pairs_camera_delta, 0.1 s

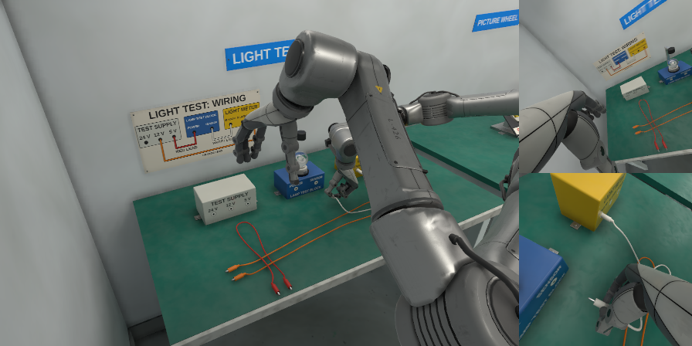R 265 88 1259, -50 79 36, 81 27 51, 0, tips 18 40 122, 19 62 123, 7 49 67, -11 47 59. L 25 -16 648, 4 85 52, 68 36 -64, 104, tips 9 10 133, 25 -112 135, 7 -113 135, -11 -113 131. Base. Camera 777, -4 -85 -52

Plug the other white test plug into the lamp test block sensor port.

R: position x=-1 y=+0 z=+0 thumb thumb_x=+1 thumb_y=+9 thumb_z=-3 index index_x=+2 index_y=-9 index_z=-4 middle middle_x=+0 middle_y=+0 middle_z=+0 ring ring_x=+0 ring_y=+0 ring_z=+0 | L: position x=+0 y=+0 z=+0 rotation rx=+0.0 ry=+0.0 rz=+0.1 | base forward=+0 left=+0 turn_left=+0.0
